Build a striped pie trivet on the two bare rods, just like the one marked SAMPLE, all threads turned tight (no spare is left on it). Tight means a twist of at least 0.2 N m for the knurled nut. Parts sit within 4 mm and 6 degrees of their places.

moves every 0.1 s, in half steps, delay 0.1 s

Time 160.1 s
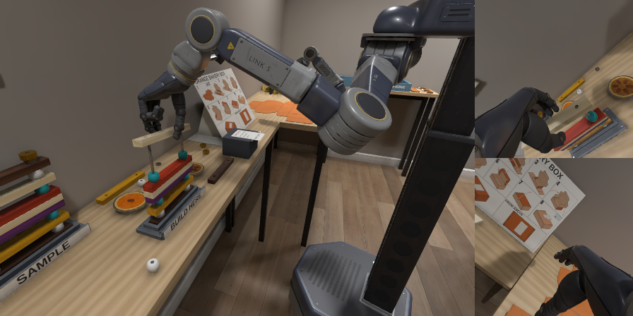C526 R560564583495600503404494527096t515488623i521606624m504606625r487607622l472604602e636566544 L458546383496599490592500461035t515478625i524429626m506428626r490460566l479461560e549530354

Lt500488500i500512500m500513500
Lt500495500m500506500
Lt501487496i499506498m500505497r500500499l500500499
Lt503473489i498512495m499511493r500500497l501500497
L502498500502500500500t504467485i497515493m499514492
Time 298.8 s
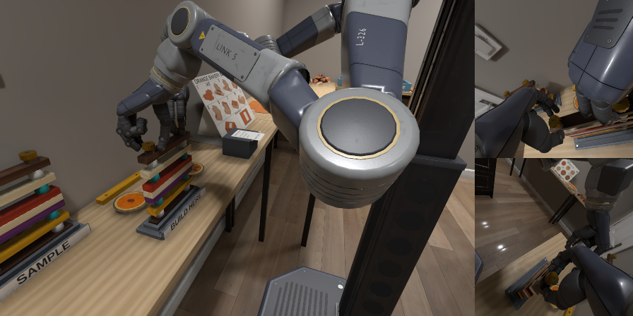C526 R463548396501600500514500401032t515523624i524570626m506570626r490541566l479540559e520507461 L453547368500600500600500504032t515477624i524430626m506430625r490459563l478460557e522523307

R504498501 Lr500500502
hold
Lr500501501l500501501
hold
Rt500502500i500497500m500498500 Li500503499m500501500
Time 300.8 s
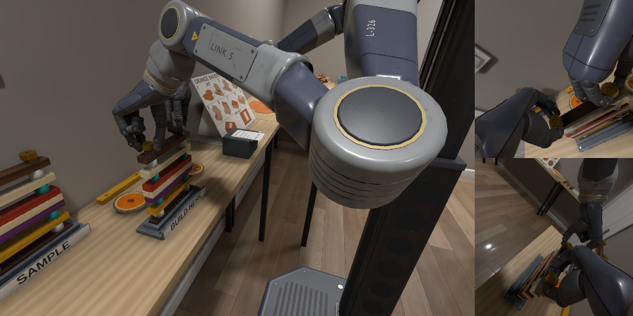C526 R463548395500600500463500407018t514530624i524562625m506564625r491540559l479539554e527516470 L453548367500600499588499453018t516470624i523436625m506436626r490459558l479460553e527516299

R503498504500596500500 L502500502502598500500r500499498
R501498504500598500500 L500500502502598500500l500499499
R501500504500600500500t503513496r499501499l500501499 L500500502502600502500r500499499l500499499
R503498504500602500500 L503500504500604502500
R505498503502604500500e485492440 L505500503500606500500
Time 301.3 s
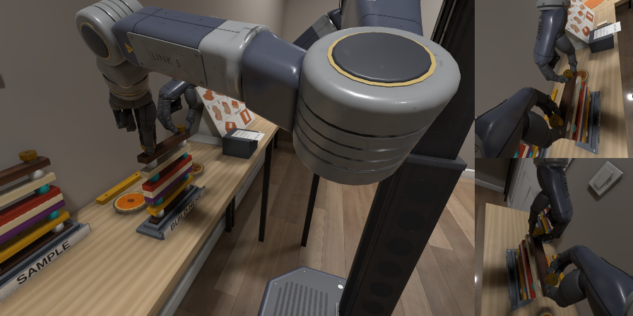C526 R463548395501600499404500473018t515530624i524563625m506564625r490541557l479541552e530522465 L453548367500600500515500401018t516470624i524437625m506437626r490458557l478459551e517508299

R503498504502606500500r500501499l500501499 L505500503500606500500t498485496r500499499
R503498504502606502500 L505500503500606500500e413462552
R505498503500592502500 L505500503500592500500
R505498503500552502500t501513496i499491498r500501499 L505500503500554500500
hold
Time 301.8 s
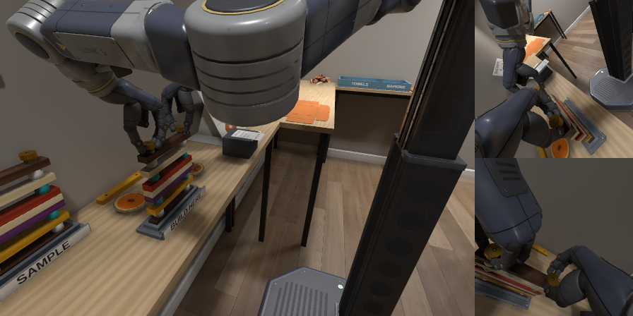C526 R463548395499600500415500552018t516530624i524562626m506563625r490542556l478542551e527517447 L452548367500600501438501421018t516470625i524437625m506437626r490457556l478459551e499500310

R505496503500502500500
R505498503
hold
hold
R502498502500494500500t500509498i499495499m500496499 L505500503498494498500t498490497i499503499m500505498
R503498504500482500500t500502500i500499500m500499500 L505500503498482498500t500498500i500501500m500501500
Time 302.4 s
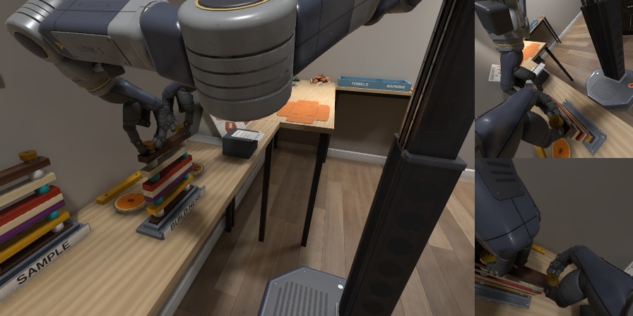C526 R463548395499600500415499553018t516530624i525562626m506563625r490543556l478542551e527517447 L453547367500600501438501422018t516470625i524437625m506437626r490457556l478459551e499500310

R505498503500450500500t500499500i500501500m500501500 L505502503498450500500t500501500i500499500m500499500e534516473
R504500501500418498500t500498500i500502500m500503500e511520571 L505500503498418500500t501502500i500497500m500498500
R505500503500402500500t499497500i500503500m500504500 L507498503500402500500t501502500i500496500m500496500
R505498503498398500500t499496500i500506500m500506500r500500501l500500501 L504498501500400500500t501503499i500494500m500493500r500500501l500500501
R504498501498398500500t499496500i499507499r500500503l501498503e510502563 L502498502500400500500t500504499r500500503e574524467
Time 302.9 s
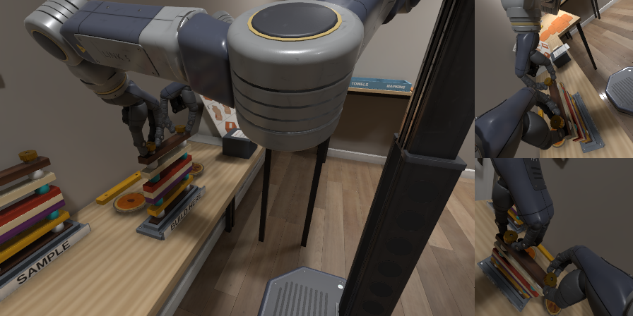C526 R463548396500600500400500493025t516526624i525566626m506567625r490543556l478542551e530522464 L453548367500600500497500400026t515475625i524434625m506434626r490457556l478459551e515507300

R502498500498398500500t499498500i499505499r500499503l500499503 L502498500500400500500m500497499r500501504l501502505
R502498500498400500500i499501499r500498506l500498505 L504498499500402500500t500501499r500502507l500501503e555528490
R502496500498404500500r500499504l500499503 L502498502500402500500t500499500r500501504l501502505e540546510
R500496500498404500500r500500504 L502498502500402500500r499499503l501501504
R500498500498404500500r500500503l501500502 L502498502500404500500r500500502l501501504
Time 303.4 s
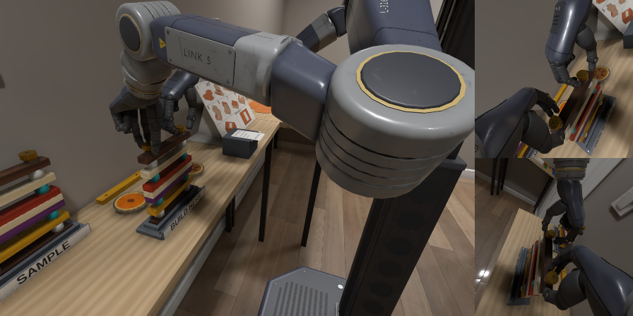C526 R464548396501600501446501416032t515523624i524570625m506570625r490541562l478540556e527516471 L453548368500600500578500437033t515478624i524430625m506430625r490459563l478461557e528516299

R502498500498404500500 L502500502500404500500r500500502l500500502
R502498502498406500500r500500502 L502500500500404500500
R504496499498432500500r500500502l500500502 L502498500498430500500r500501501
R504496499498470502500 L502500500498470500500
Rr500499501 Lr500501501
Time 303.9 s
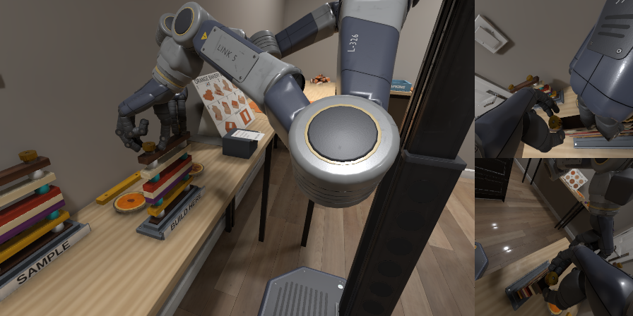C526 R463548395501600500518500402032t515523624i524570625m506570625r490541566l479539559e520505460 L453548368499600500600500507032t515477624i524430625m506430625r490459565l479461559e522524308

R505498503500500500500
L504498501
hold
Rt500502500i500499500m500498500 Lt500499500m500501500
Rt500505500i500491500m500495500 Lt500490500i500509500m500510500
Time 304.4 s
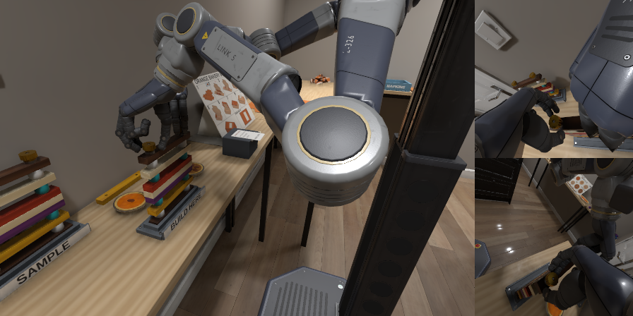C526 R463547396501600500518500402032t515523624i524570625m506570625r490540566l479539560e520505460 L453548367500600500600500508032t515477624i524430625m506430625r490460566l479461559e522524308

R504500501i500490500m500495500 Lt500497500i499500500m500501500
Rt500505500i500495500m500495500 Lt499500500i499500500m500501500
Rt500504500i500501500m500495500 Lt500501500i500504500m500501500
Rt500502500m500499500 Li500504500m500501500
Rt500504499i499495499m500498499r500500499l500500499 L502500502t500501500i500504500m500499500
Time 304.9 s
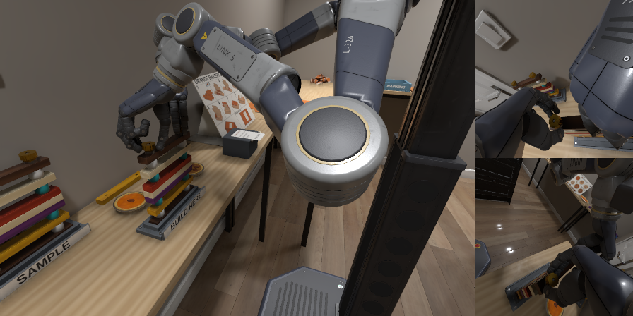C526 R463548395501600500518500402021t516529625i524565626m507565626r490540566l479539560e520505460 L453548367500600500600500507024t515474624i524435625m506434626r490460566l479461559e522524308

Rt500509497i499492498m500495497r500500497l500500498 Lt500498500i499500500m500501500
Rm499494497l501500497 Lt500492498i500503499m500504498r500500499l500500499
Ri499495499r500500497 Lt501487497i499505499m500507498r500500497l501500497
Rr500500497l501501498 Lt501488497i499506499m500507498
Rr500500497l500500498 Lt500492498i499504499m500505499r500500497l501499497
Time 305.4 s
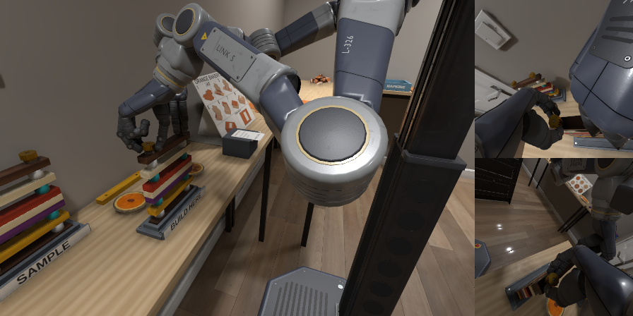C526 R463548396501600500518500402018t515530624i524562625m506565625r490540563l479539557e520505460 L453548367500600500600500507019t515470624i523437625m506435625r490460564l479461558e522524308

R502498502500502500500r500500497l500500498 Lr500500497l501499497
R502498502500530500500 L504498501500528500500i500504498m500505498
R503498504500568502500r500500497l500501498 L504498501500568500500r500500497l500500498e530470457
R505498503500590502500 L504498501500592500500t500491498i499505499m500506498l500500498
R505498503500596500500t501509498i499494498m500494498r500501498l500501498 L504498501500600500500t500490498i499506499m500507498r500499497l500500498
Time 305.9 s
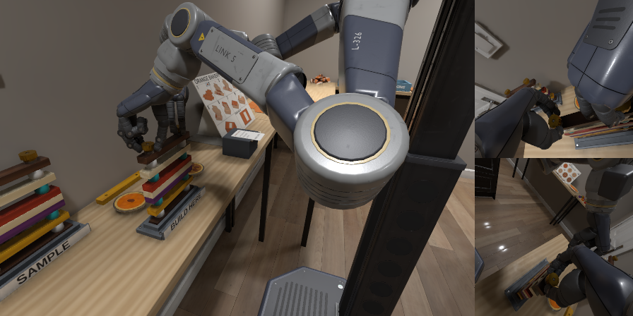C526 R463548396500600500485500401018t515530624i524563626m506565625r491540559l479540554e525514469 L453548367500600499597500475019t516470624i524437625m506435625r490460560l479460554e526519301

R503498504500598500500t501511497i499493498m500492498l500501498e528532526 L504498499500600502500t500489497l500499498
R501500504500598500500m500492497r499501499 L502498500502598502500
R501500504500600502500i499492498m500491497r499501499 L500498500502600500500m499507497r499499499
R503498504502602502500 L500498502502602500500
R503500504502602500500t501511497r500501499 L502498502500604502500i499506498r499499499l500499499
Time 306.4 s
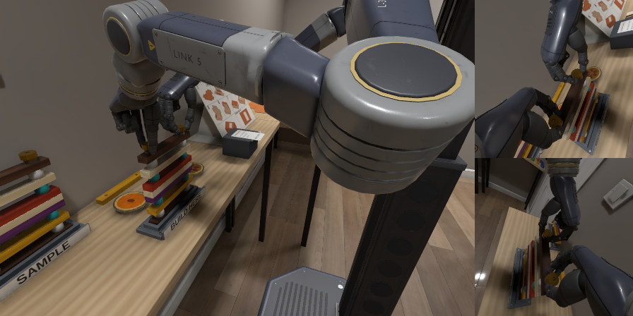C526 R463548395500600499413500451018t515531624i524563626m506565625r490541557l478542551e530521468 L453548367501600499538499408018t516469624i524437625m506435625r490459557l479459552e520509298

R503500504500604500500r500501499e482490436 L502500502500604502500
R503498504500604500500 L503500504500604500500
R503498504502602500500 L503498504500604500500r500499499e413464554
R505498503502584500500 L503498504500584500500
R505498503502544500500 L503500504500544500500
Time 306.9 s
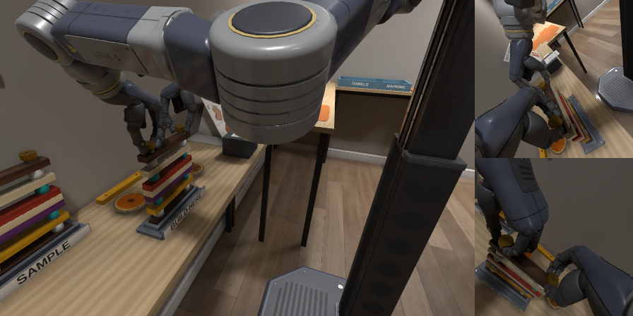C526 R463548395500600500409500542018t516530624i525562626m506565625r490542556l478542551e526517449 L453548367500600500446500416018t516470624i524438625m506436625r490458556l478458551e499501309

R507498503500512500500
hold
hold
hold
hold
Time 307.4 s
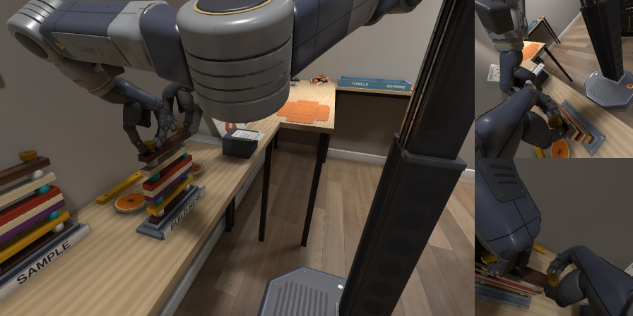C526 R463548395500600500415500553018t516530624i525562626m506564625r490542556l478542551e526516447 L453548367500600500437500422018t516470624i524438625m506436625r490457556l478458551e498501310

R502498502500500500500 Lt498488496m500505498
hold
hold
hold
R502498502500500500500
